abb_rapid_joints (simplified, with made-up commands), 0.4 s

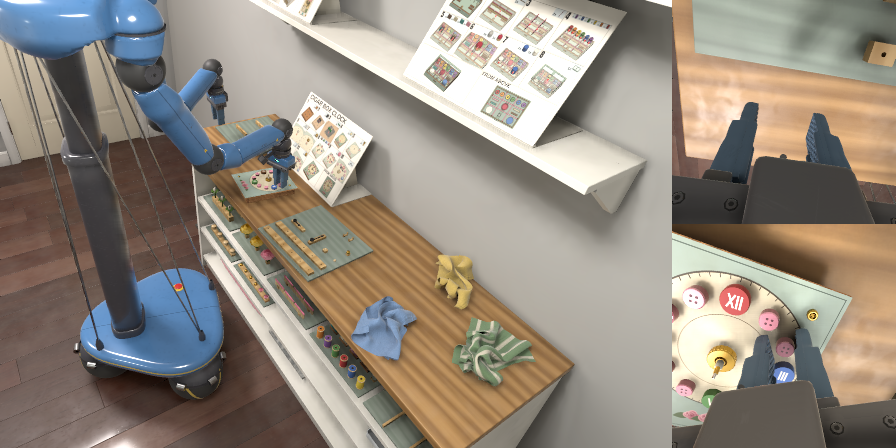R joints -31 22 74 0 -96 -7, 502 36 845, 0 0 -100, 62 -79 0, 22. L joints 45 1 113 1 -110 -31, 337 473 904, 6 4 -100, 25 -97 -3, 44. Torso joints 730. Base. Camera 117 -1449 1862, 31 73 -61, 94 -32 10
T_ROB_R: MoveAbsJ [-30.9,22.3,73.8,0.0,-96.1,-7.2], v10, fine, tool0;
T_ROB_R: g_MoveTo 21.7;
T_ROB_L: MoveAbsJ [45.5,0.7,113.3,0.7,-109.8,-30.6], v10, fine, tool0;
T_ROB_L: g_MoveTo 44.4;
Set_torso [729.6];
Set_base [0.0,0.0,0.0];

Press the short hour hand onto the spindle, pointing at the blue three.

T_ROB_R: MoveAbsJ [-28.3,20.2,80.2,0.0,-100.3,-20.6], v80, fine, tool0;
T_ROB_L: MoveAbsJ [45.4,0.7,113.4,0.7,-109.9,-30.5], v10, fine, tool0;
Set_base [0.2,0.1,0.0];
